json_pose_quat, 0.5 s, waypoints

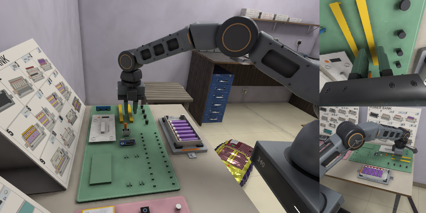R 587 -290 840, 0 1 -100, -99 -15 0, 22. Base. Camera 555 385 1192, -10 -89 -44, -99 7 9
{"arm": {"position": [0.587, -0.290, 0.840], "rotation": [0.001, -0.759, 0.651, 0.003], "gripper": 0.022}, "base": [0.000, 0.000, 0.000]}

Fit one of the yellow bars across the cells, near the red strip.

{"arm": {"position": [0.586, -0.290, 0.827], "rotation": [0.001, -0.759, 0.651, 0.002]}}
